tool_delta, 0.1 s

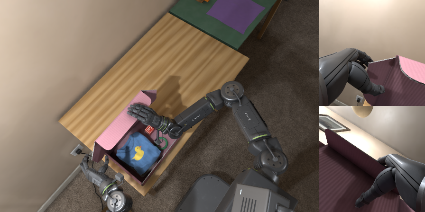R -146 855 335, -94 -5 35, -1 -98 -17, 81, tips 13 -11 103, 18 89 104, 3 89 105, -11 90 102, -22 82 89. L -276 874 164, -11 48 87, 97 22 1, 60, tips 13 -3 104, 18 -75 105, 3 -76 105, -10 -76 102, -23 -78 91. Base. Camera 1116, -4 92 40, 100 4 0

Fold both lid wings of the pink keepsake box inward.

R500518480503501506500t500500500i500501500m500500500r500500500l500500500 L500500500500500500501t500500500i500499500m500500500r500500500l500501500 B500500500
